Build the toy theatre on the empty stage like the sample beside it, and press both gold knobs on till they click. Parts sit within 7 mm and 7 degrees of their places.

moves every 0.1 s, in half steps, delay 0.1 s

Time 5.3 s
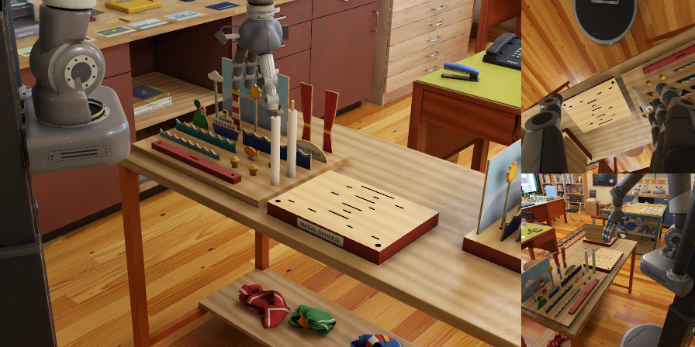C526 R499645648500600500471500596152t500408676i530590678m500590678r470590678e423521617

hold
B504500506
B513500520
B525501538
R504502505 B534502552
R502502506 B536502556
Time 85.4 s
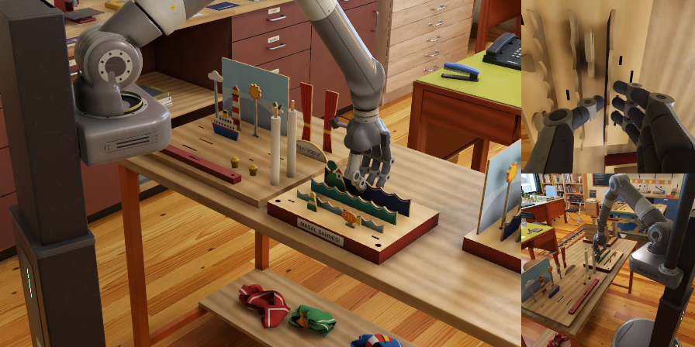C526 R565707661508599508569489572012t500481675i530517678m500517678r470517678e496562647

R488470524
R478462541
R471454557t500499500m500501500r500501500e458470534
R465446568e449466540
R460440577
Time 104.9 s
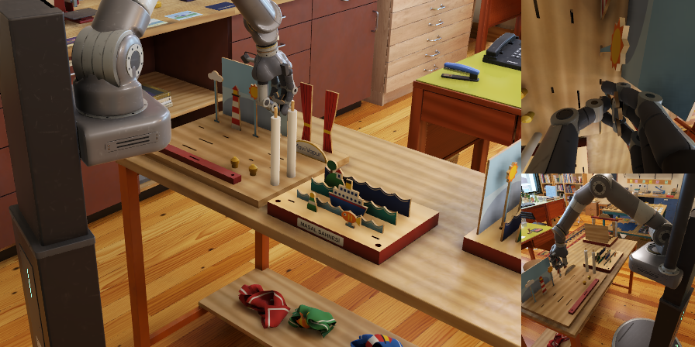C526 R511693752515597516567478570000t500493673i530498673m500515679r470498673e451558689

R531454449
R540448434t500512495m500475489
R545444425e510456451
R548444422
R548446422
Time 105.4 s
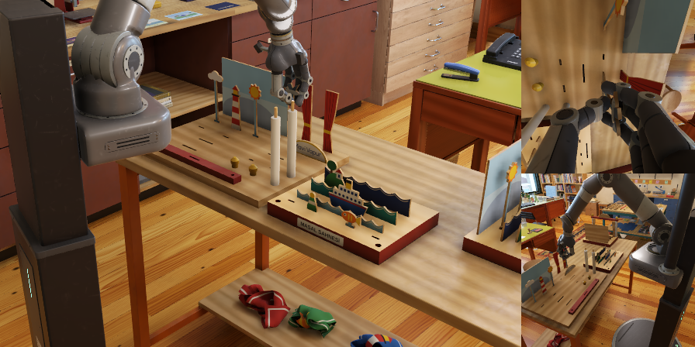C526 R522679735516597517567477570000t500493674i530497673m500514679r470498673e454548678

R549452419
R548458416
R549466413498502501500i500499500m500474488r500499500
R547476409
R547490408499502498500
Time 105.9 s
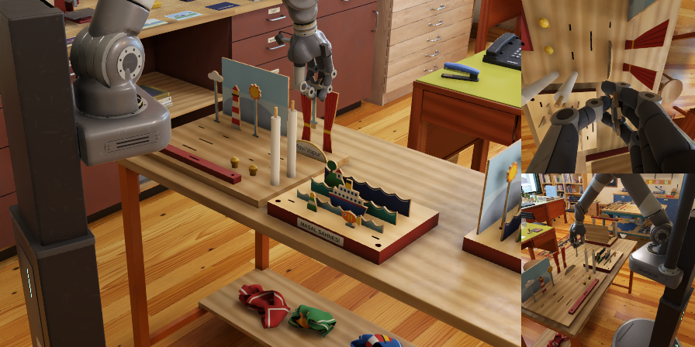C526 R535668712515597516568478570000t500493674i530498674m500514679r470498673e458538663

R545500404499502498500
R542504401498502501500
R540506402498504501500
R538506402
R538508402e525500466
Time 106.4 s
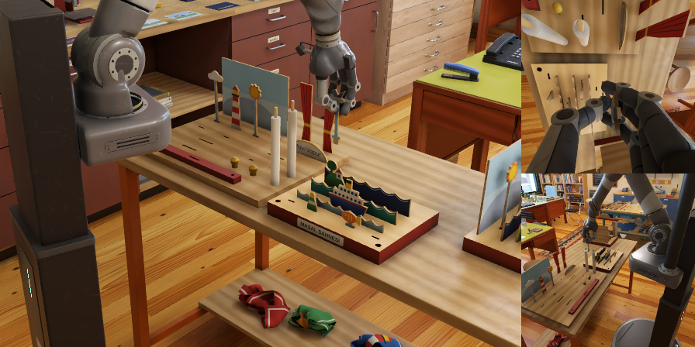C526 R548668685516597515569478569000t500493674i530498674m500514679r470497673e465536651

R540514402499502498500
R541522404m500473487r500499500
R541532410
R541542416500502500500
R537554433
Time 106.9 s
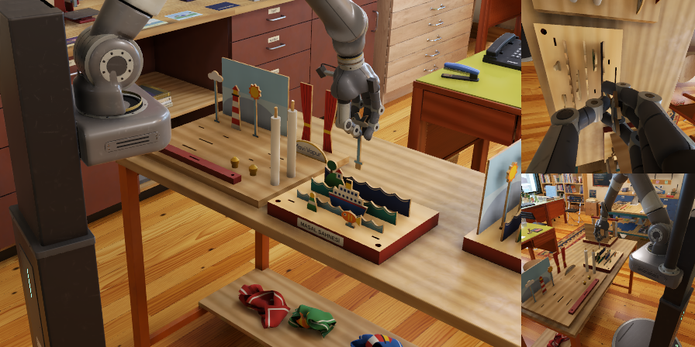C526 R559674659517597515570477568000t500493674i530497674m500514679r470497673e475538641

R533560450
R526556468
R518546480
R507532491
R501520497t500512495m500473486r500499499
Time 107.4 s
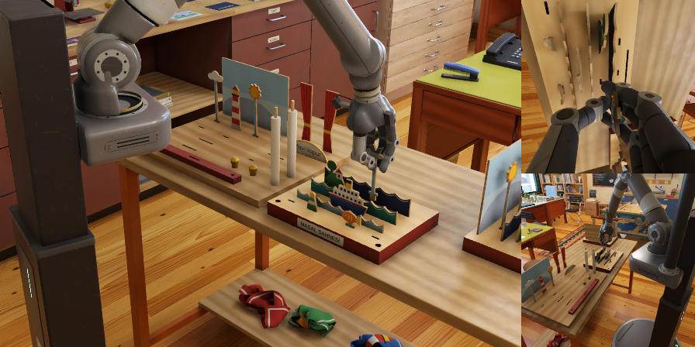C526 R566689648517597515570478568000t500493674i530497674m500514679r470497673e488547635

R500512500
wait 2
R500500500
hold
R500500500
Rm500472486
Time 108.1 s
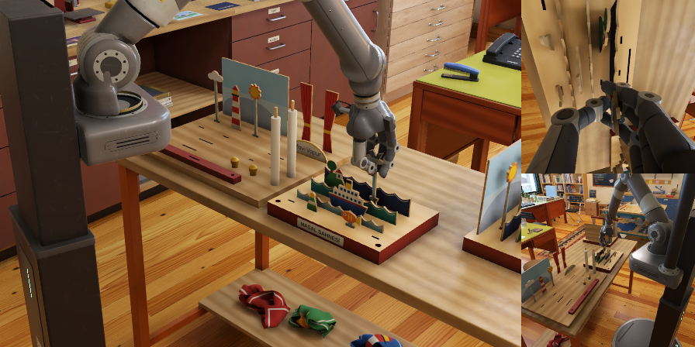C526 R566691648517597515570477567000t500492674i530497674m500514679r470496673e490549634

R500498500499500503500
R501498502495498504500
R501498502496498506500
R500498500498500505500
hold
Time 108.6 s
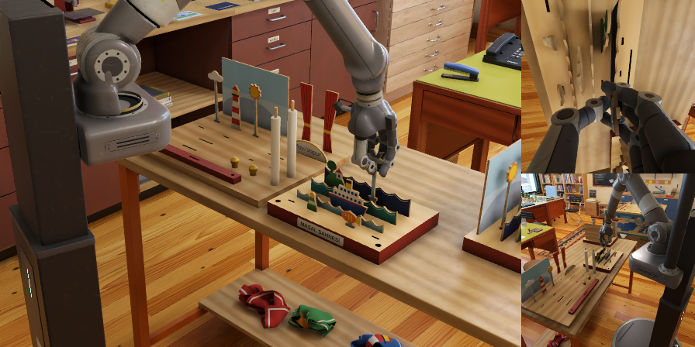C526 R566691648514598513570481569000t500492674i530497674m500514679r470496673e490550637

R500500500
hold
Rt500512495i500499500m500471485
hold
hold
R500502500
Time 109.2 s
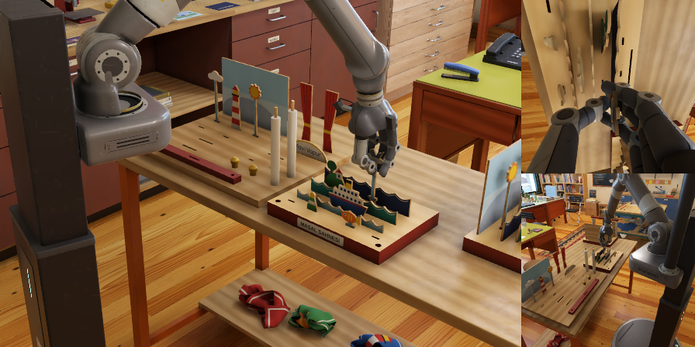C526 R566691648513598513571482569000t500492674i530497674m500514679r470496673e490550637

R500506500
R500514500
R500522500
R500526500
R500524500
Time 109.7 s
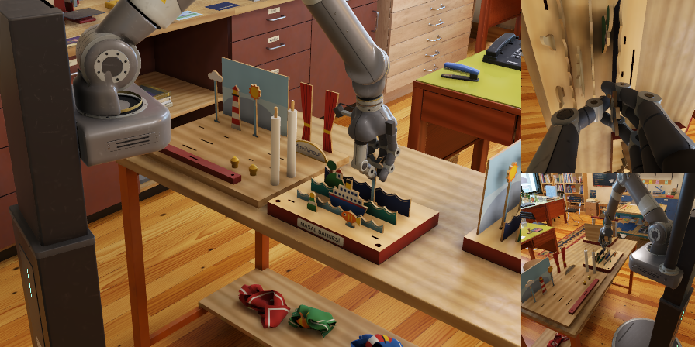C526 R567695648513598513571482568000t500492674i530497674m500514679r470496673e492552637

R500516500500498500500
R500506500
R498502501
hold
hold
Rt500509497m500478490r500500501
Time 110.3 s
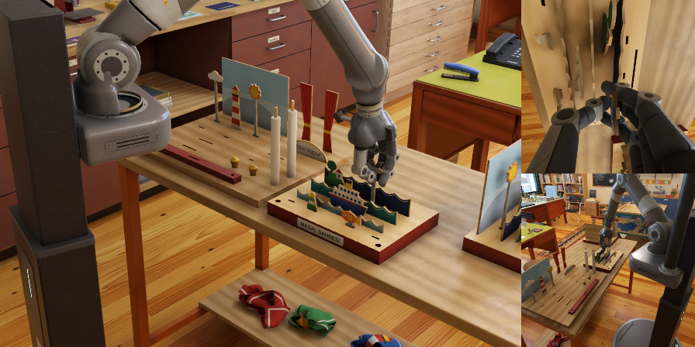C526 R567697648513598513570482569000t500492674i530497674m500514679r470496673e494554637

Rt500503499m500492497r500500501
Rt500499500i500501500m500501500r500501500
Rt500498500i500502500m500502500r500502499
Rt500497499i500504500m500503499r500504499
Rt500496499i500505500m500503499r500505500
Rt500490500i500515502m500506499r500514503
Rt500492501i500515503m500503499r500515504
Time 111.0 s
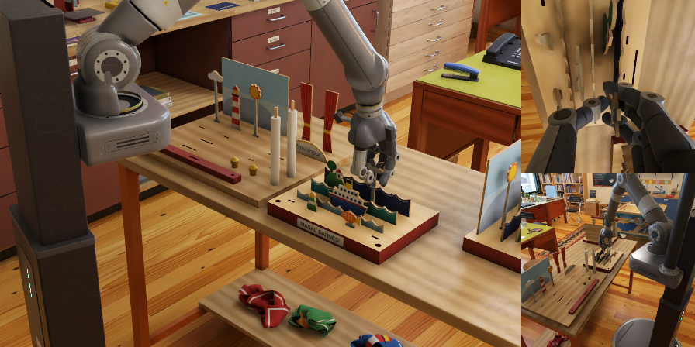C526 R566698649513598513570482569007t500488674i530502674m500518679r470501673e494554637

Ri500513503m500500499r500513504
Rt500497501i500507502m500498500r500508503
Rt500498501m500498500
R503490501i500502501
R503478503
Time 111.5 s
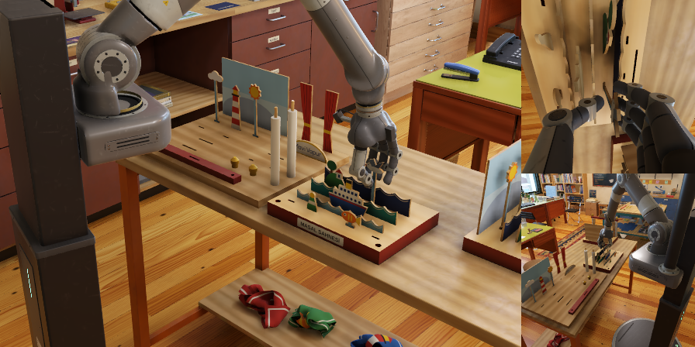C526 R566698649513598513570482569015t500481675i530517678m500519678r470517678e494554637

R503460503r500501500
R501448502e474474511
R498450501e474476511
R499458503e478480505
R496470510e483486505
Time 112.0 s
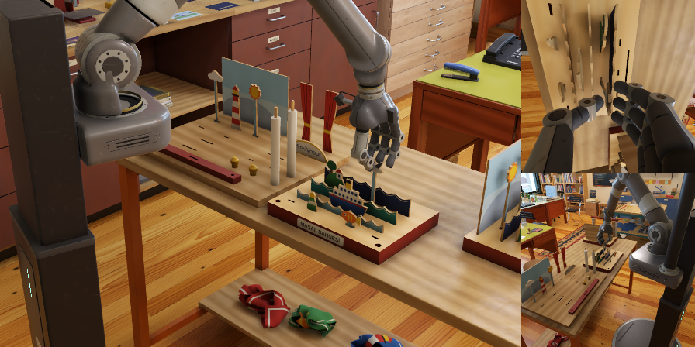C526 R567687649513598513570482569015t500480676i530517678m500519678r470518678e489548638

R490480517
R482484531
R476480542
R467474557
R458468571
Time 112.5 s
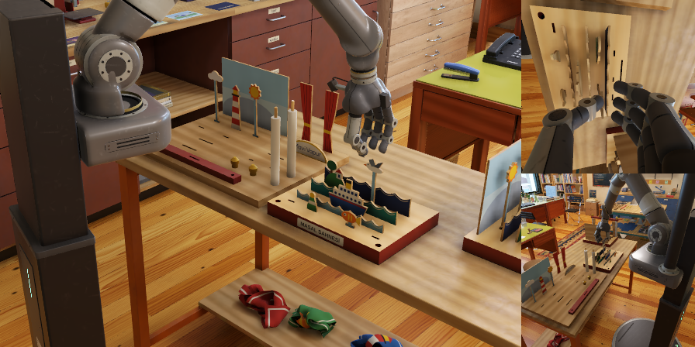C526 R562680657513598513570482569015t500480676i530517678m500519678r470518678e483544641

R452466582
R449466588
R449464588
R447464587
R448464588
